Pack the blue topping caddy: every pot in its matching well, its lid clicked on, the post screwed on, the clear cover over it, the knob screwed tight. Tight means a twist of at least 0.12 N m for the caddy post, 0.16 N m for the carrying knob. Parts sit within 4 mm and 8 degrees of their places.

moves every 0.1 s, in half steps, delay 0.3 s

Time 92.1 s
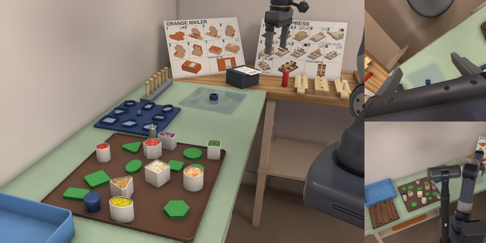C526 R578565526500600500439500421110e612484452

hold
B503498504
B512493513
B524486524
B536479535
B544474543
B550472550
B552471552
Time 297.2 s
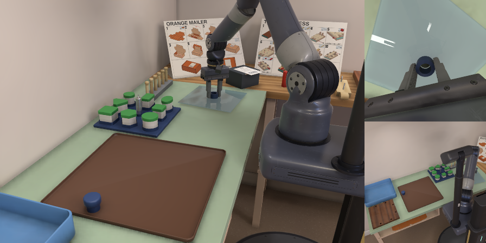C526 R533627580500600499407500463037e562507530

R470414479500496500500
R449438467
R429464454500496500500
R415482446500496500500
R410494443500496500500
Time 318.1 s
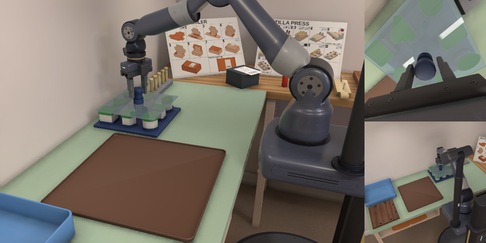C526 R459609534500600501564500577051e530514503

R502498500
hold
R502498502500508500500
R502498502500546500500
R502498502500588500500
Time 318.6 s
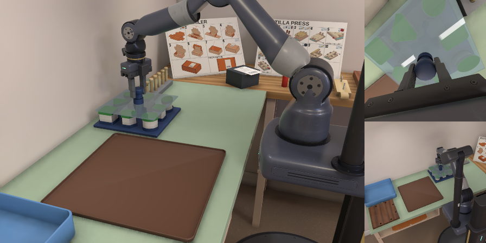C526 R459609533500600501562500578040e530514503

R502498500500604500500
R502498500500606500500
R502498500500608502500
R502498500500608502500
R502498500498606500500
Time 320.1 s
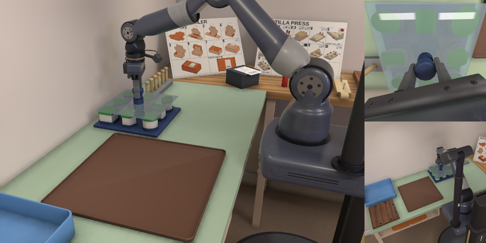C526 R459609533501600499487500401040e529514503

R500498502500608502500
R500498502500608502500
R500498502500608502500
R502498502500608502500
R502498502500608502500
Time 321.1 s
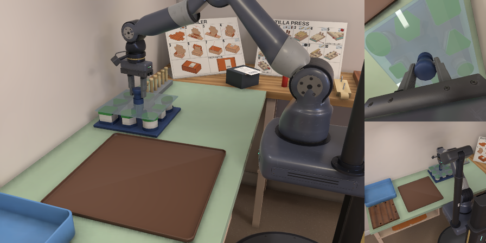C526 R459609533500600499418500558040e529514503

R502498502500602500500
R502498502500562500500
R502498502500522500500
hold
hold
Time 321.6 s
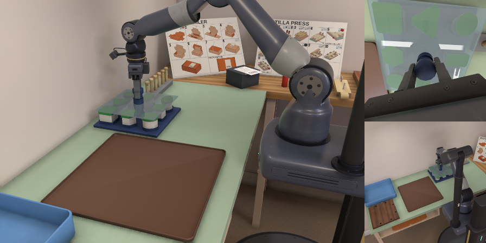C526 R459609533500600500505500600040e529514503

R502498502500500500511
hold
hold
hold
R502498498500474502500
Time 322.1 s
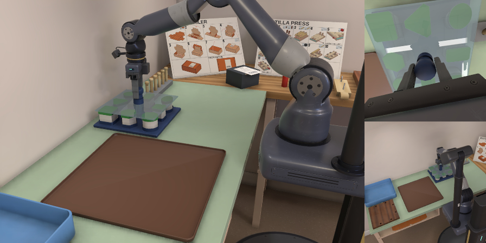C526 R459609534500600500515500599046e529514503

R502498498500432502500
R504498499500402500500
R502498502502392500500
R502498500502392500500
R502498500500392500500
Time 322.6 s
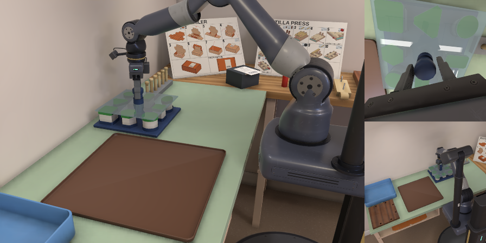C526 R459609533499600500491500600051e530514503

R502498500500390500500
R502498500500392500500
R504498499500394500500
R504498499500392500500
R502498500500390500500
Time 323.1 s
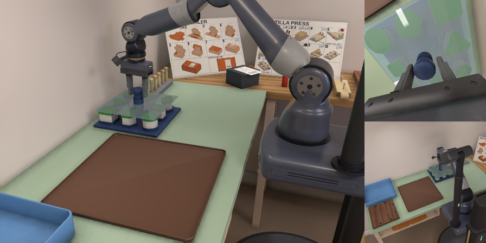C526 R459609534500600500410500544051e530514503

R502498500502392500500
R502498500502394500500
R502498500500392500500
R502500502500392500500
R502498502500394500500
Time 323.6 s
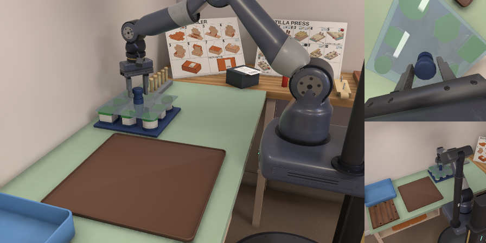C526 R459609533500600500416500446051e529514503

R502498500500392500500
R502498500500392500500
R502498500502392500500
R502498500502392500500
R502498500500394500500
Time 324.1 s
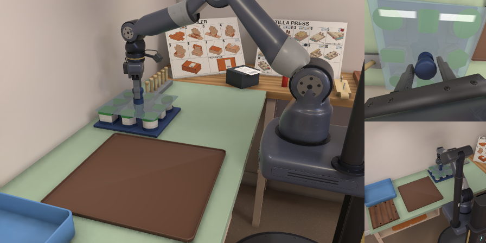C526 R459609533501600499513499401051e529514504

R502498500500392500500
R502498500500392500500
R502498500500392500500
R502498502500392500500
R504498501500392502500
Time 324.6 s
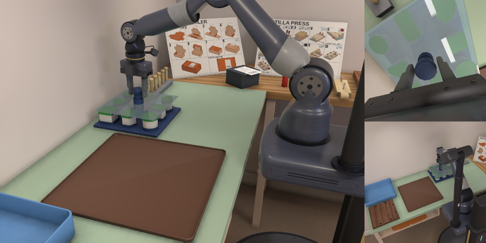C526 R459609533501600500592499460051e529514503

R504498499500392502500
R502498500502392500500
R500500500502416500500
R502500500500462500500
R504498499
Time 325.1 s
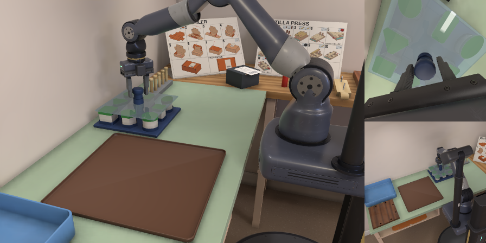C526 R459609534500600500581500558051e530514503

hold
R502498500500500500476
hold
R502498500
hold
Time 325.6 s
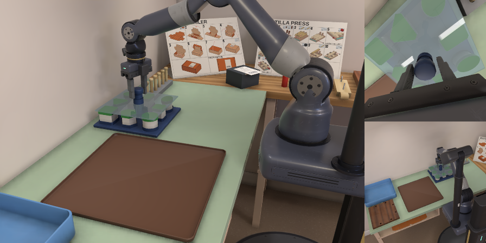C526 R459609534500600501562500578051e530514503

hold
hold
R502498500500526500500
R502498500500568500500
R502498500500598500500
R502498500500608502500
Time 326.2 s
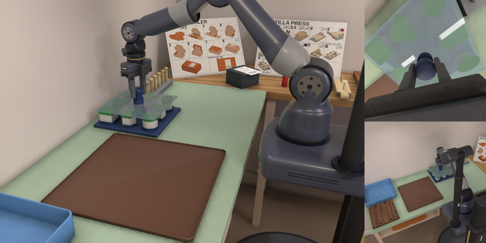C526 R459609533500600501564499577040e529514503

R502498500500606502500
R502498500498606502500
R502498500498608502500
R502498500498608502500
R502498500500608502500
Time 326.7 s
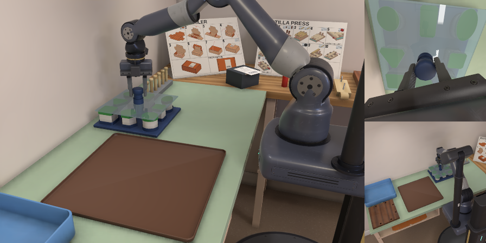C526 R459609534501600501600499495040e529514503

R500498500500608502500
R500498500500610502500
R500498500500610502500
R500498500500606502500
R500498502500606502500
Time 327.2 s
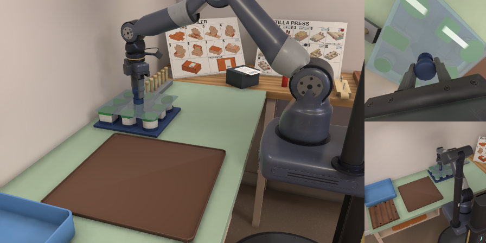C526 R459609533501600500546499411040e529514503

R500498502500608502500
R500498502500608502500
R500498502500608502500
R500498502500610500500
R500498502500608500500
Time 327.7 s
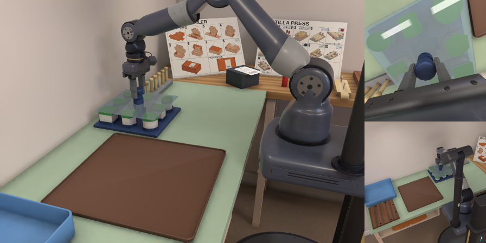C526 R459609533501600499449500414040e529514504

R500498502500608502500
R500498502500606502500
R502498502500608500500
R502498502500608500500
R502498502500608502500
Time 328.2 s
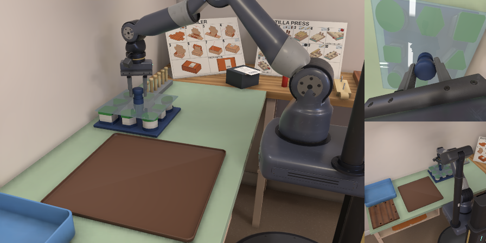C526 R459609533500600499400500500040e529514503

R502498502500608500500
R502498502500606500500
R502498502500608502500
R502498502500610500500
R502498502500582500500
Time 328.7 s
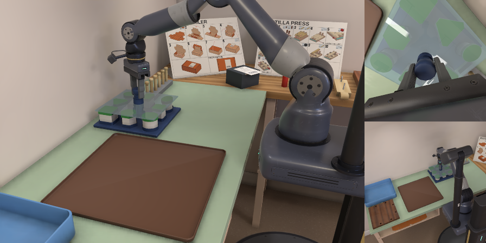C526 R459609533500600500448500586040e529514503

R502498502500540500500
hold
hold
R502498502500500500511
hold
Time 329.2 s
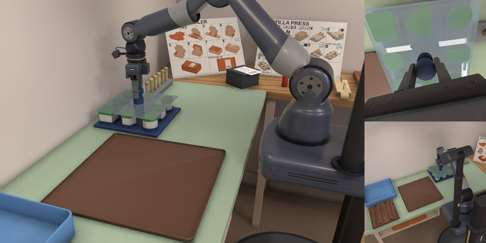C526 R459609533500600500515500599040e529514503

hold
hold
R504498497500492502500
R504498497500456502500
R502498500500416500500
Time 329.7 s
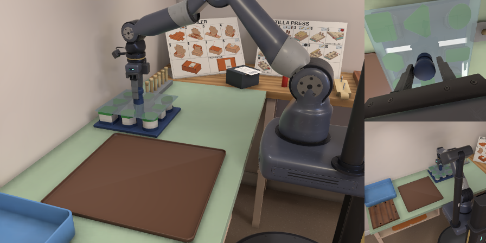C526 R459609534500600500515500599051e529514503

R500498502500398500500
R502498500500398500500
R504498499502398500500
R502498500502398500500
R502498500500398500500
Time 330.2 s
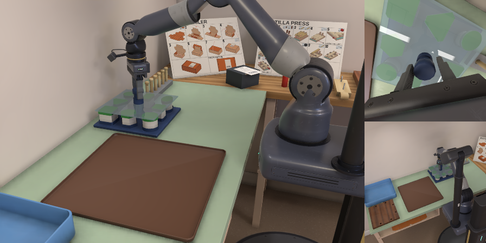C526 R459609534499600500463500593051e530514503

R502498500500396500500
R504498499500396500500
R502498500500398500500
R502498500500398500500
R502498500500398500500
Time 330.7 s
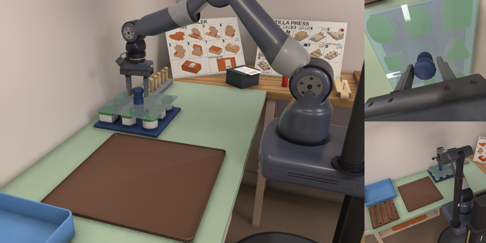C526 R459609533500600500401500511051e529514503

R504498499500398500500
R504498501502396500500
R502498502502398500500
R502498500500404500500
R502500500500440500500
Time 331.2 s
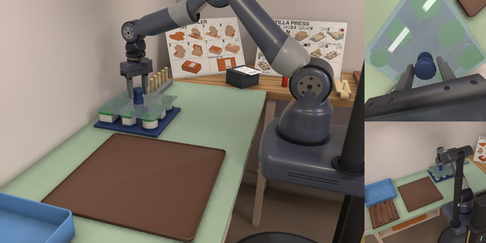C526 R459609533500600499435500424051e529514504

R502498500500480500500
hold
R502498500500500500476
hold
hold
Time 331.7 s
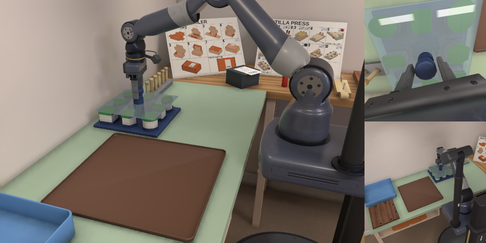C526 R459609533501600500485500401051e529514503

hold
R502498502500508500500
R502498502500542500500
R502498502500578500500
R502498500500596502500
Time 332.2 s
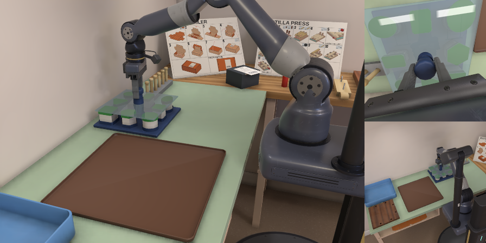C526 R459609533501600500485500401040e529514503

R502498500500598502500
R502498500500598500500
R502498500498600500500
R502498502498598502500
R502498502500598502500
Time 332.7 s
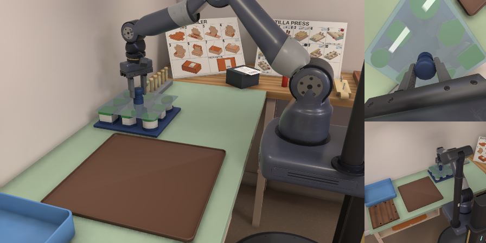C526 R459609533500600500420500440040e529514503

R502498502500598502500
R502498500500598502500
R502498500500598502500
R502498502500598502500
R502498502500600502500
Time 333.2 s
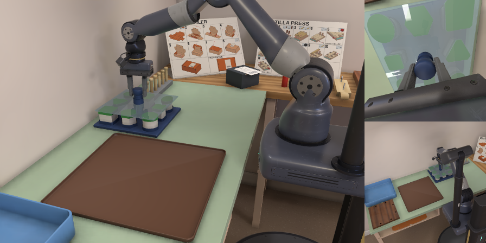C526 R459609533500600500402500519040e529514503

R502498502500592502500
R502498502500558502500
hold
hold
hold
